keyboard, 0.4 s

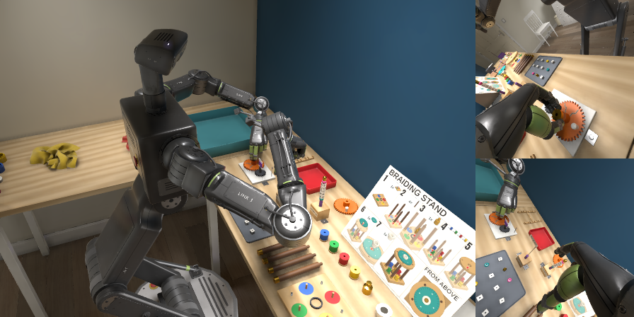R 155 705 999, 1 100 1, 62 -1 79, 96, tips 15 -12 123, 23 106 124, 6 106 125, -10 40 66, -21 39 60. L 65 912 1352, -1 100 -1, 12 1 99, 16, tips 16 -30 124, 24 -61 126, 7 -61 125, -10 -43 56, -22 -41 51. Base. Camera 983, -1 57 82, 100 1 0

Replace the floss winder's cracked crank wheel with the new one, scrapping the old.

R> a3 f3 w13 x10 thumb 0 11 1 index 1 -15 1 middle 0 -12 0 L> r4 s1 x15 thumb -2 4 2 index 1 -2 0 middle 0 -3 1
